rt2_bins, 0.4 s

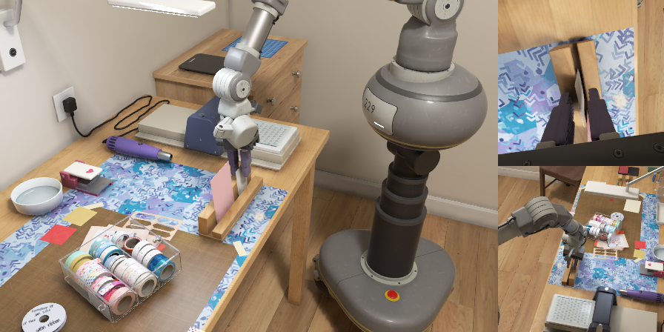R 576 46 82, -7 6 -100, -70 70 9, 22. Camera 939 1021 757, -31 -78 -54, -93 37 0

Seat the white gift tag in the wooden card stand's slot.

0 117 135 167 128 128 128 30
